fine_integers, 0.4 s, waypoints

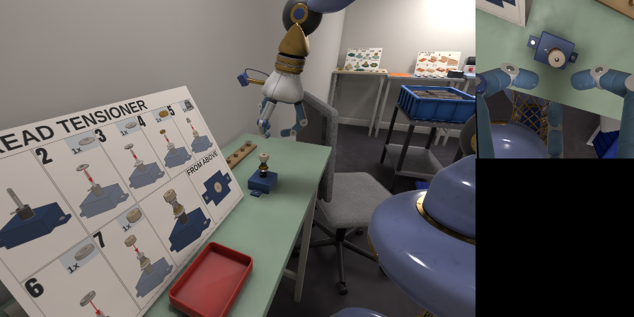R 444 -121 152, 18 -6 -98, -45 -89 -3, 38, tips 0 -27 133, 23 14 132, -23 14 132. Base. Camera 438 436 357, 14 -89 -44, -99 -15 -1
44357,-12095,15247,30271,-7294,3004,3814,0,-2728,13264,2322,1369,13201,-2315,1384,13193,0,0,0

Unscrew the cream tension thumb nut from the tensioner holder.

45697,-12207,13012,29529,-10654,0,3955,0,-2753,13270,2385,1443,13223,-2402,1449,13223,9,-15,0
